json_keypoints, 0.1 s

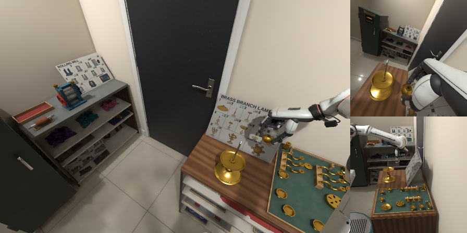R 644 81 1041, -20 11 -97, 25 97 6, 20, tips 21 37 177, 22 93 178, 9 64 89, -15 61 80, -31 59 72. Base. Camera 14 201 1591, 63 40 -67, 53 -85 0
{"arm": {"points": [669.0, 67.4, 1157.8, 639.5, 61.5, 1039.9, 649.5, 100.3, 1042.3], "thumb": [20.7, 37.1, 176.6], "index": [21.9, 93.1, 177.8], "middle": [9.3, 64.0, 88.7], "ring": [-14.8, 61.1, 79.5], "little": [-31.4, 59.4, 72.1]}, "base": [0.0, 0.0, 0.000]}

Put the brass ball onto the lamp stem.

{"arm": {"points": [648.8, 115.7, 1176.4, 619.0, 114.5, 1059.5, 622.1, 139.5, 1061.2], "thumb": [22.5, 51.8, 172.6], "index": [23.9, 79.0, 174.2], "middle": [9.3, 64.0, 88.6], "ring": [-15.1, 61.6, 79.2], "little": [-30.7, 59.3, 72.1]}}
